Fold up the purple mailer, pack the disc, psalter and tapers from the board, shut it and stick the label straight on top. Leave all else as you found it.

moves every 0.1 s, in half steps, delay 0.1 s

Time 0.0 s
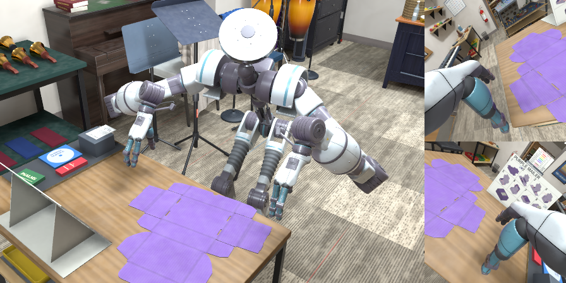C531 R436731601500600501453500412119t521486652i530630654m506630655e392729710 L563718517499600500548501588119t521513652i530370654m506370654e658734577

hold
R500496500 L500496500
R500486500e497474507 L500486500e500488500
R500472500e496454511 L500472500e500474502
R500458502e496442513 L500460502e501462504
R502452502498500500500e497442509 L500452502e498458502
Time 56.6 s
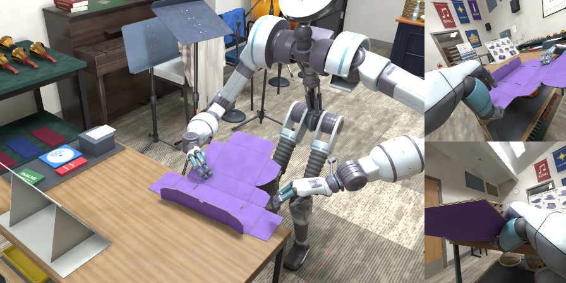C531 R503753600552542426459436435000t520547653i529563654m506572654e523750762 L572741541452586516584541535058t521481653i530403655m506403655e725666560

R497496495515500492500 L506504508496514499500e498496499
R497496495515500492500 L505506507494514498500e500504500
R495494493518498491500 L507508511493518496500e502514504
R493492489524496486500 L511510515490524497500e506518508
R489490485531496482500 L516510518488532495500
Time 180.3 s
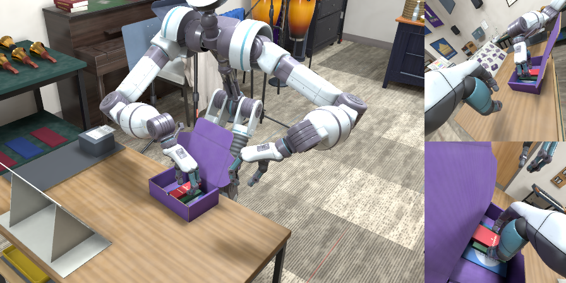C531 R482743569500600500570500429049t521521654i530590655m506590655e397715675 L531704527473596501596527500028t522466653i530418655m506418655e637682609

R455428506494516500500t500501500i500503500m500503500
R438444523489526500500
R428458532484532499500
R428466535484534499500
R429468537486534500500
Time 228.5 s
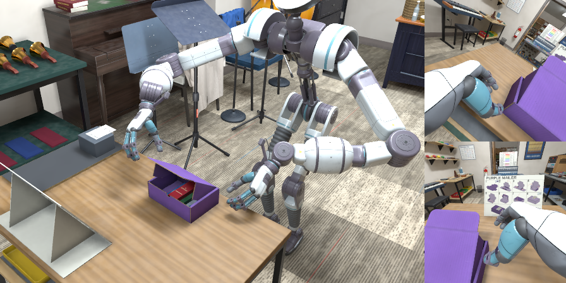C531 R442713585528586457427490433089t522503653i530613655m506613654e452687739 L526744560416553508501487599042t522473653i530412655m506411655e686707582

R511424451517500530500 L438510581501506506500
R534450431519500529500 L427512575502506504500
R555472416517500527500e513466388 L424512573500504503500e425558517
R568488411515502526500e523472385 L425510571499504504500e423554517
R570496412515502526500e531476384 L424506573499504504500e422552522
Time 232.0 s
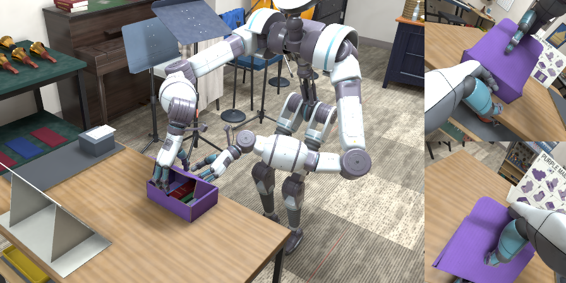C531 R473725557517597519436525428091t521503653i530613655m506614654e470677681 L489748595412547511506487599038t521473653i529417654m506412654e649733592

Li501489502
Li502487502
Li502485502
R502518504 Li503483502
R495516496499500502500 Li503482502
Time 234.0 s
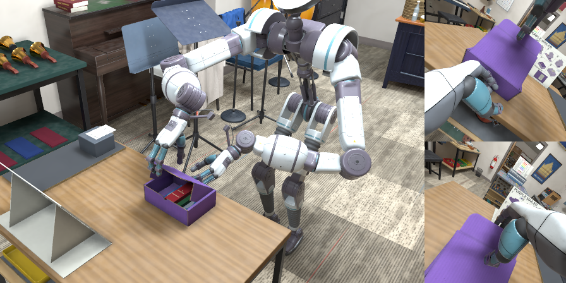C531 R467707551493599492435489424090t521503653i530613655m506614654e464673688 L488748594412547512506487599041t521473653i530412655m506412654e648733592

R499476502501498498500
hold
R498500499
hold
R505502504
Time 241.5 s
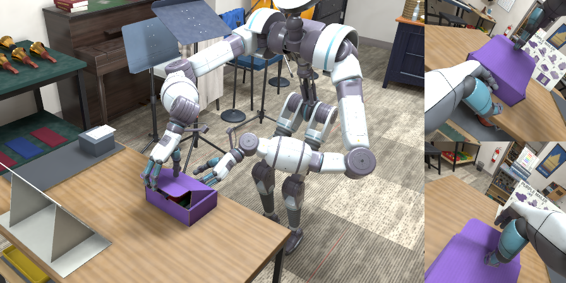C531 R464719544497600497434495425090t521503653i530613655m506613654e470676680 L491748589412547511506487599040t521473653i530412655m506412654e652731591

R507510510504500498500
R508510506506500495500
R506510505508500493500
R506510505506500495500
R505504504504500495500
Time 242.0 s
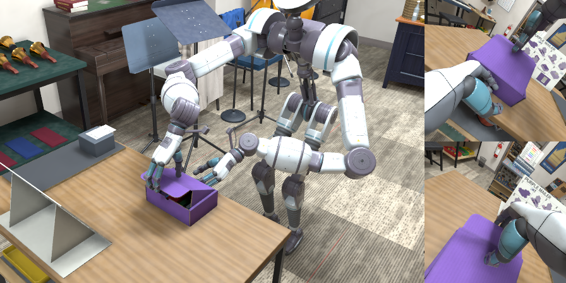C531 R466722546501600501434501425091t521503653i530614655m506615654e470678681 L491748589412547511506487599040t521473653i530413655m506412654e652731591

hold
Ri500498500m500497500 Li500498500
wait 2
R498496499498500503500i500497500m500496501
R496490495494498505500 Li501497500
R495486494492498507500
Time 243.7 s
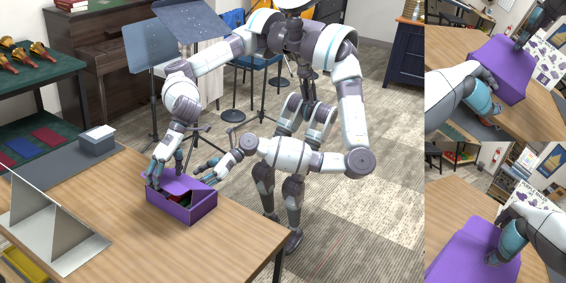C531 R466719546497600497434496425090t521503653i530613655m506613654e470678682 L491748589412547511506487599041t521473653i530411655m506412654e652731591

R505506506502500497500 Li499500500
R504512505506500495500
R503518502512500491500i500498500
R503522502515500486500m500497501
R505524504516500485500e512492477 Li501499500
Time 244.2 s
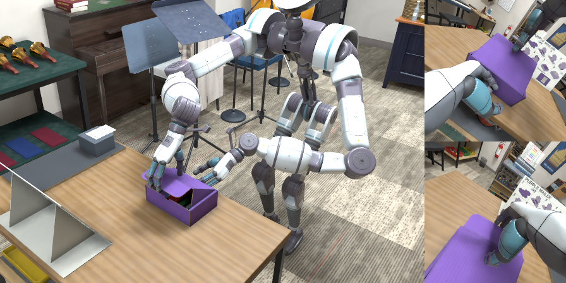C531 R467721547502600502434502425092t521503653i530615654m506616654e470678681 L491748589412547511505487599040t521473653i529412655m506412654e652731591

R504526505518500486500i500496501m500496501
R505522506517500487500m500495500
R506518505514500488500m500495500
Ri500496500m500495500
R503506502i500496500m500495500 Li500497500
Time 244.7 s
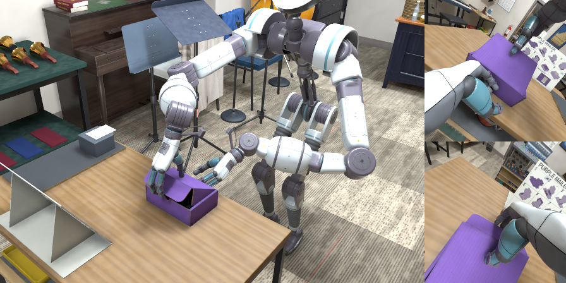C531 R468726549513598515436519426091t521503653i530614655m506615655e474677676 L491748589412547511505487599040t521473653i530413655m506412654e652731591

Rm500495500
Li501496500
hold
R503504502
R508508509502500497500
R515512516505500496500t500499500 Li500495501
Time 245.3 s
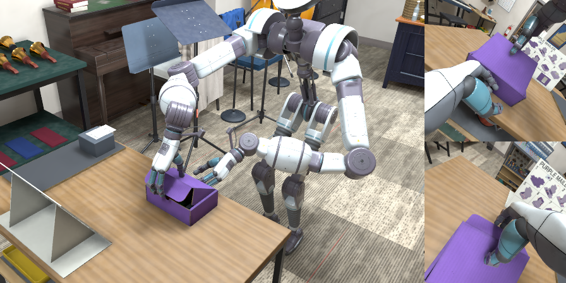C531 R469726549513598515436520426090t521503653i530613655m506613655e474677676 L491748589412547511505487599040t521473653i530413654m506412654e652731591

R517514520
R517514520502498497500m500495499
R516514519501498498500m500496499
R514512518500500500500
R514512515498500503500
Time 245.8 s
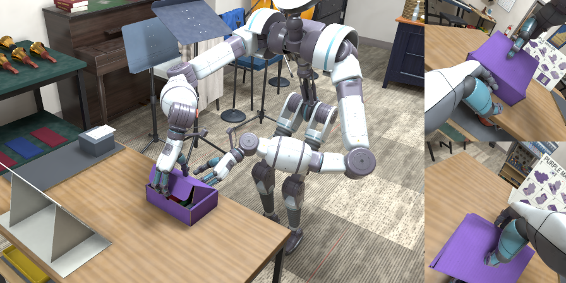C531 R472729553515597517437522426089t521502653i530612655m506612654e472680679 L491748589412547511505487599040t521473653i530412655m506412654e652731591

R514510515495500504500m500498500
R512508514495500504500
R510506513495500504500t500501500i500499500e489504519
R507506508i499500501m500499501 Li501496500
R502502504499500502500 L498500499
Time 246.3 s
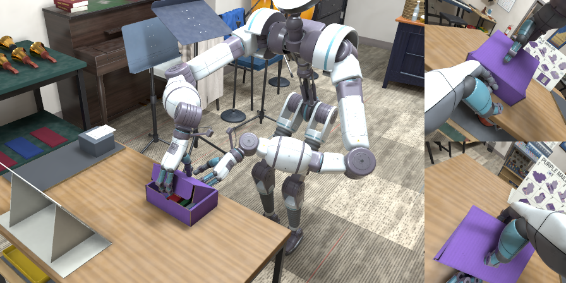C531 R475731556511599513436517425089t521502653i530612655m506612654e470683684 L491748589412547511505487599041t521473653i530412655m506412654e652731591

hold
Ri500499500 Li501497501
R500502500500500500500i500499499
R504504501494500505500
R506508502487500510500
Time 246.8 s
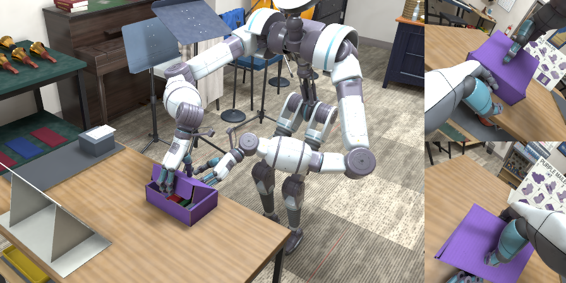C531 R476731557510599511436515425089t521503653i529613655m506613655e469683685 L491748589412547511505487599041t521473653i530411655m506412654e652731591

R503510500485500514500i501500500m501499500 Li500498500
R498512496485500514500
R492514491486500512500 Li500499500
R488514486486500512500m500498499
R488512486482500514500 Li500499500
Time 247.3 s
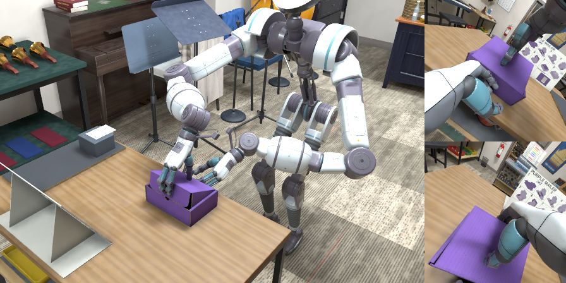C531 R475733555499600499435499424093t521500653i530614654m506614655e468686689 L491748589412547511505487599041t521473653i530410655m506412654e652731591

R488510486482500514500 Li500501500
R490508490483500513500t501505501m499500500e495510514 Li500502499
R493506492487500510500m499501500
R495506496491500508500t501506501
hold
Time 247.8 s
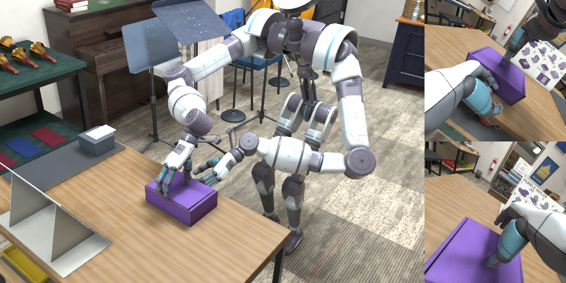C531 R472734552489599487436483425091t521501653i530613655m506612654e467688692 L491748589412547511506487599041t521473653i530411654m506412654e652731591

hold
Rt501505500
hold
R497502498t501503500i500498500m500498500 L502500501t500499500m500501500
R497472498t500503500i500495500m500495500 L516486509t500496500i500503500m500504500
R495436504t500506500i500492500m500492500 L534466518t500495500m500504500e529486491
R483420530495500504500t499508500i500490500m500490500 L551440505m500504500e541468478
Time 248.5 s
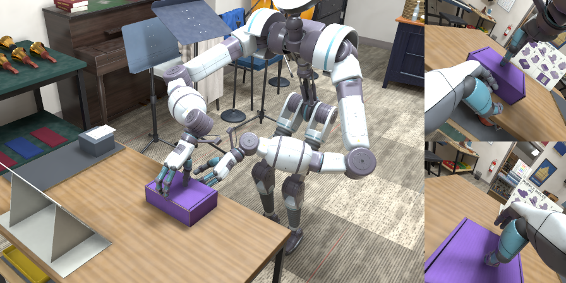C531 R472733552488598486436482425086t522505653i530611655m505611654e467688692 L492747590412547511506487599039t522471653i530412654m506413654e653731591

R466438562494500505500t499510500i500489500m500489500 L559424484t500496500i500503500m500504500e552452466
R451470586494500505500t500511500i500489500m500489500 L557416467498504499500t500496500m500504500e555440459
R444490596492500507500t500510500i500489500m500489500 L549416457498506499500i500503500m500504500e555430456
R441504600492500507500t500510500i500489500m500489500 L527436440496516495500t500496500i500503500m500504500e547418453
R442504602491500506500t500509500i500490500m500490500 L501454424492528494500i500503500m500504500e535410449
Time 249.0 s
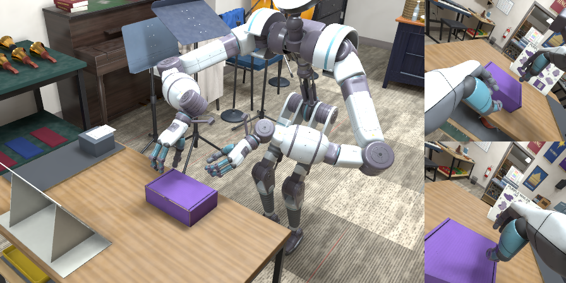C531 R463719568483597481437475426055t521519653i530594655m506594654e457684709 L506729586413547512507488599027t522465653i530417654m506420654e666719583

R442502599490500507500t500509500i500495500m500496500 L482472417492536494500t500496500i500503500m500504500
R444506600492500507500t500499500i500499500e478498621 L475486417493538492500t500496500i500503500m500504500
R442502599492500507500t501508499i500493499m500497500e483488621 L471490419490538493500t499496500i500503500m500504500
R442502602492500507500t500501500i500498500m500498500e490486622 L471490419490536493500t499496500i500503500m500504500
R447506595492500507500i499500500m500501500e496490616 L471492424492534494500t500496500i500503500m500505500
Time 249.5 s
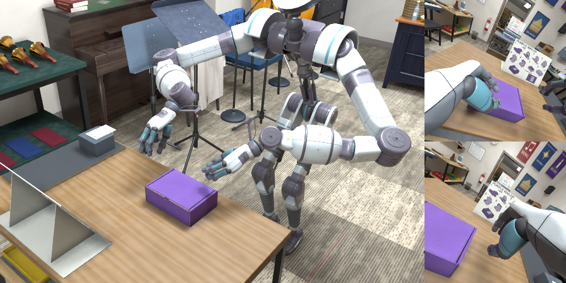C531 R448719593477593472440464429038t521527653i530585654m506586654e451684741 L502722567422554533535494593016t522460653i530421654m506426654e669697571

R450502588492500507500t500508498i500496499m500497499e500486607 L472488427492532494500t500496500i500503500m500505500
R455504578494500505500t500501500i500501500m500500501e504486595 L474492434492530494500t500496500i500503500m500505500
R458502574494498505500t500503500i500499500m500499500e507484588 L476492438492526494500t500496500i500503500m500505500e456438475
R460502567494500505500t499497501i500503501e509484582 L478494442492524494500t500496500i500503500e455474487
R461502570494500505500e512482581 L477494443494524495500t500496500i500503500e449504495
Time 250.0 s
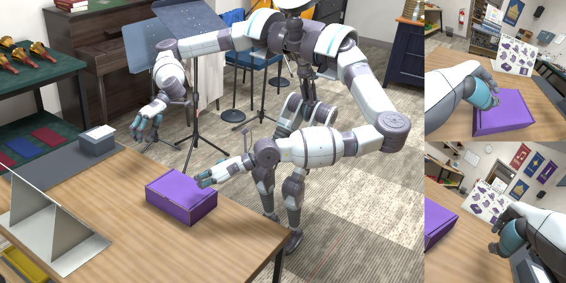C531 R435720616471590466442456431030t522533653i530582654m506584654e451681768 L496720550437560548560498580004t521454653i530426654m506433654e659677562

R456500577494500505500t500499500e515476588 L472490440494528495500t500496500i500504500
R450504588491500506500i500501500e521474595 L473494443492528494500
R445502594491500506500e526466599 L478492456494522495500i500504500
R442502599490498507500e530460597 L484492471497514498500i500504500
R445502601491498508500 L495496486498508499500i500504500
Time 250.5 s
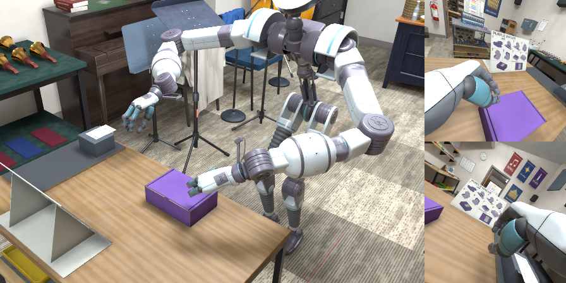C531 R423720637467585460445448435032t521532653i530584655m506584654e456674791 L490718536452566557576500565000t522449653i530431654m506435654e644679561

R445504601491500508500 L501502496t500499500i499500500
R445500598490500507500 Lt501491497i499504498m500503499
R443504597491500506500 Lt502481493i499510495m500506497
R443504597492500507500 Lt503475489i500515493m501508496
R449504589492500507500 Lt502484494i500510496m501504498
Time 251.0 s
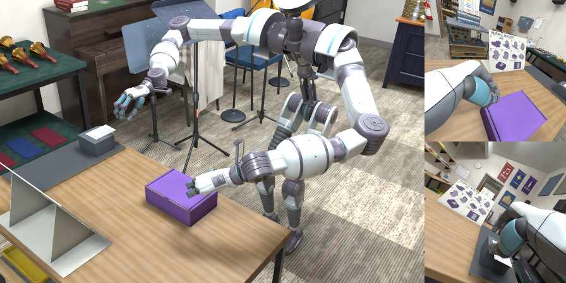C531 R408720662461579453449439439032t521532653i530584655m506584654e465663813 L490718535454567559579500562000t521447653i529433654m506437654e641680562

R461502570494500505500 Lt501492497i500505498m500501499
R475502544495500504500 L500500500t500501500i500500501m499499501
R486500519
hold
Li500501499
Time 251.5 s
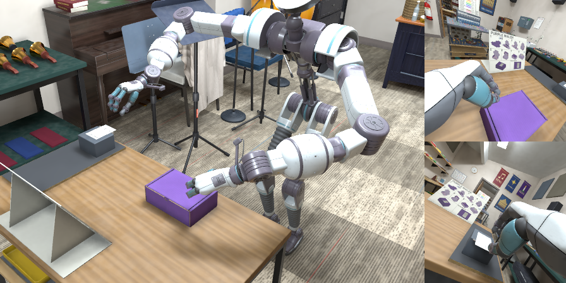C531 R399720678458575449452434442032t521532653i530584655m506584654e470655821 L489718535454567559579500562000t521447653i530432655m505437654e641680562

hold
R500508497499500502500 Lt500498499
R493532490492500507500
R486556482487500510500
R482570477483500513500e483562465
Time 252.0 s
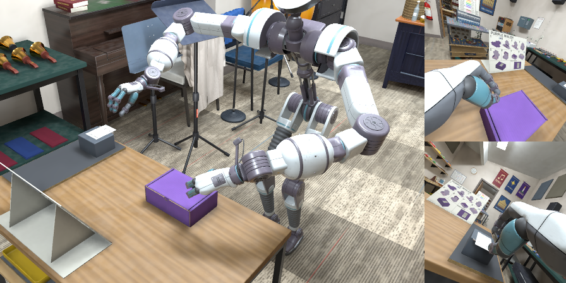C531 R398722677456573447454432444032t521532653i530584655m506584654e469657820 L490718535454567559579500562000t521447652i530432654m505437654e641680562

R481564476483500513500 Lt500498500
R482542474488500509500 Lt500497500i499502500
R482524477494502505500
R481506476
R482502477 Lt501498500
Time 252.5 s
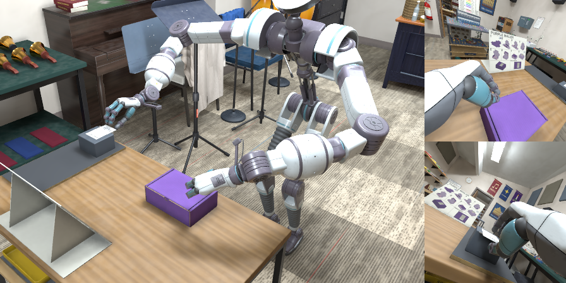C531 R393735671450563440460422452032t521532653i530584655m506584654e465671812 L489718535454567559579500562000t521447653i530432655m505437654e641680562

R481500479
R484500481 Li500502499
R491498488 Lt500499499
hold
hold
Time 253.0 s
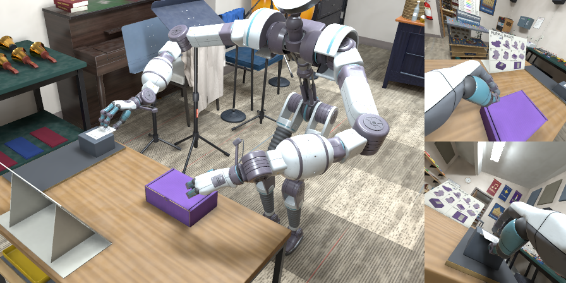C531 R389735665450562440460422452032t521532653i530584655m506584654e464676807 L489718535454567559579500562000t521447653i530432655m505437654e641680562

Lt501498499i500503499
Lt501497499
Ri500499500
R500498500t500504500i500496500m500497500
R500494500i500495500m500496500
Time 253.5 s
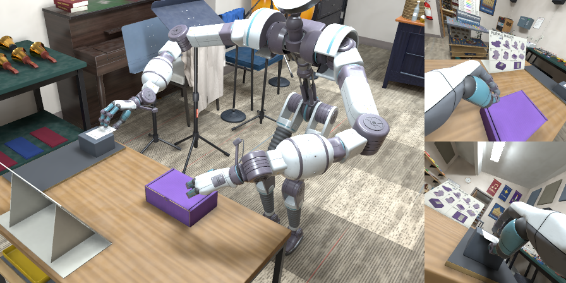C531 R389735665450562440460422452032t521532653i530584655m506584654e464676807 L489718535454567559579500562000t521447653i530432654m505437654e641680562

R500490500t500504500i500495500
R499492502t500504500i500495500m500496500
R500494503i500495500m500496500
R502496501t500503500i500494500m500496500
R502496501t500503500i500494500m500496500
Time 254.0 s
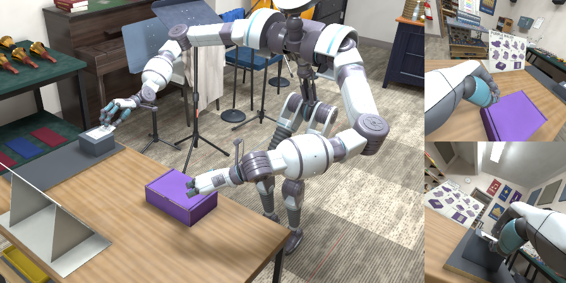C531 R389734666450562440460422452019t522538653i530577655m506578654e464675808 L489718535454567559579500562000t521447653i530432654m505437654e641680562

Rt500504500i500494500m500496500
R500496503i500494499m500496500
Rt499504500i500494499m500496500
Rt499504500i500495500m500496500
Rt500504500m500496500
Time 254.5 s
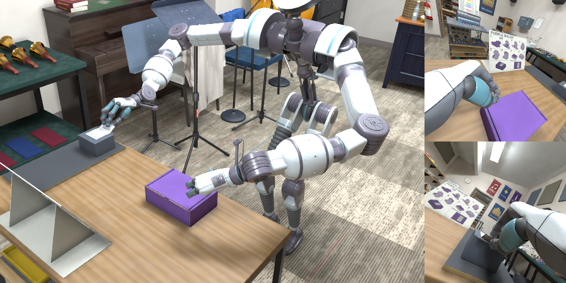C531 R389733666450562440460422452007t522542653i530567654m506572654e464674809 L489718535454567559579500562000t521447653i530432654m505437654e641680562

Rt500504500m500496500
Rt500504500m500495500
Rt500504500
R500500500t500505500
Rt500503499i500496499m500500499
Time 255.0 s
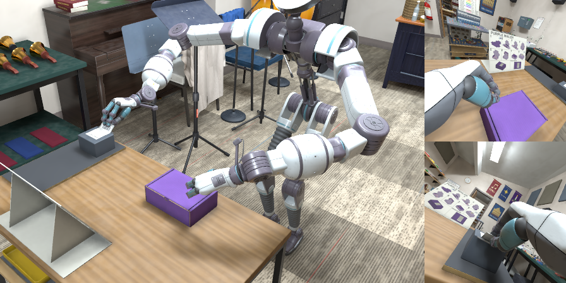C531 R389732666450562440460422452000t521547654i530565655m506566655e464674809 L489718535454567559579500562000t521447653i530432654m505437654e641680562

Rt501506498i500494498m500498499
Rt501509496i499491497m501497498
Ri499493497
Rt501510497i499493498m500497499 Li500502500
Rm500497499
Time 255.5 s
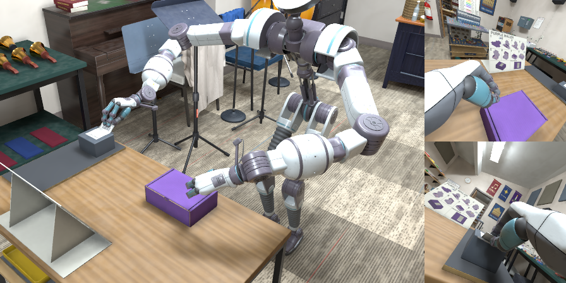C531 R389733666450562440460422452000t521547653i529564655m506566654e464674809 L489718535454567559579500562000t521447653i530432654m505437654e641680562

Lt500498499
Ri500493497 Li500502499
hold
R500496497
R499480494 Lt501497500
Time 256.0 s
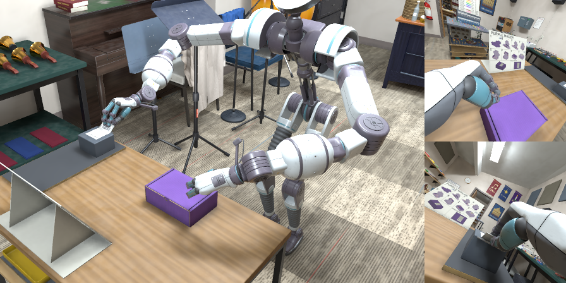C531 R389732666450562440460422452000t521548653i529564655m506565654e464674809 L489718535454567559579500562000t521448652i530433655m505437654e641680562

R498462493
R499448494
R501442496 Lt500498499
R503432500
R510432493
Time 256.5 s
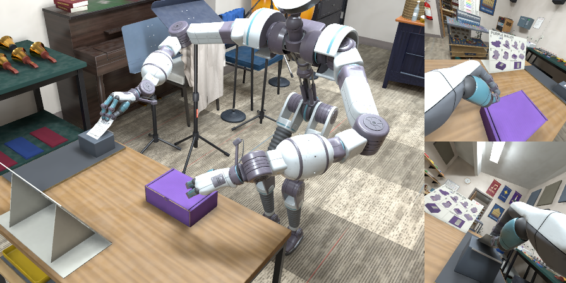C531 R389721665450562440460422452000t521548653i530564655m506565654e464669811 L489718535454567559579500562000t521447653i530432655m505437654e641680562

R529442471 Lt500497499
R549460447e489498482
R563482428e484516468
R571494418e480530456
R576504414e479540447
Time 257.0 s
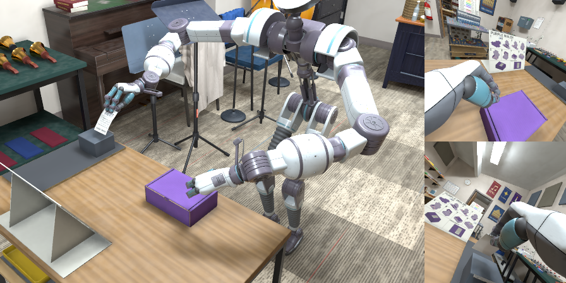C531 R398710655450562440460422452000t521548653i530564655m506565654e463668808 L489718535454567559579500562000t521447653i530432655m505437654e641680562

R577500413e480542440
R577500413e480542436
R576498414e482544430
R576500414e483544425 L500502500
R574500413e485544419
